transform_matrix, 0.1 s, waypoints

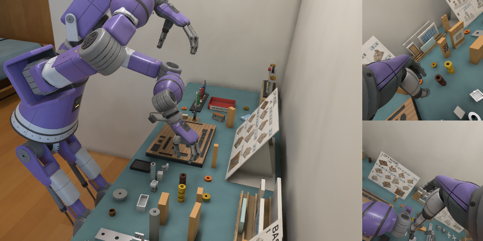R 462 -26 1304, 0 0 -100, 100 0 0, 96, tips 15 -12 123, 21 106 124, 4 106 125, -13 107 122. L 528 -78 917, -1 0 -100, -98 21 1, 36, tips 15 -21 124, 24 -72 126, 7 -72 125, -10 -40 66. Base. Camera 721 -963 1552, -21 86 -47, 96 27 6
right matrix: 0.000 1.000 -0.001 0.462 1.000 0.000 0.000 -0.026 0.000 -0.001 -1.000 1.304; gripper: 0.096; thumb: 0.015 -0.012 0.123; index: 0.021 0.106 0.124; middle: 0.004 0.106 0.125; ring: -0.013 0.107 0.122
left matrix: -0.212 -0.977 -0.008 0.528 -0.977 0.212 0.004 -0.078 -0.003 0.009 -1.000 0.917; gripper: 0.036; thumb: 0.015 -0.021 0.124; index: 0.024 -0.072 0.126; middle: 0.007 -0.072 0.125; ring: -0.010 -0.040 0.066
base: 0.000 0.000 0.000

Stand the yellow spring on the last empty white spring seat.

right matrix: 0.001 1.000 -0.001 0.462 1.000 -0.001 0.000 -0.026 0.000 -0.001 -1.000 1.305
left matrix: -0.202 -0.979 0.000 0.546 -0.979 0.202 -0.002 -0.154 0.002 -0.001 -1.000 0.920; gripper: 0.035; thumb: 0.015 -0.022 0.124; ring: -0.010 -0.040 0.065
